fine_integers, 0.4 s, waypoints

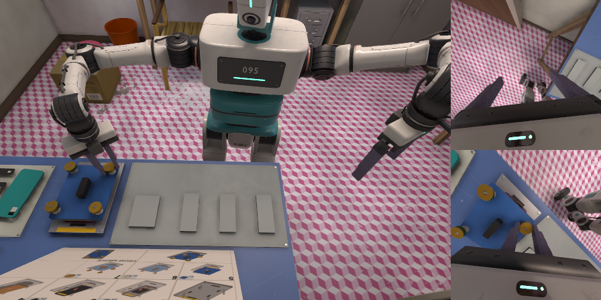R 410 -420 71, 0 0 -100, -65 76 0, 34. L 398 354 217, 0 0 -100, 58 -81 0, 128. Base. Camera 797 -23 743, -60 -4 -80, -10 99 3
40987,-41959,7139,-10878,29448,4,3357,39844,35391,21651,29924,9556,-56,12800,0,0,0

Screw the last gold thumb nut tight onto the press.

40987,-41959,7139,-10878,29448,4,4857,39842,35379,21623,29928,9555,-59,12800,2,-2,-1
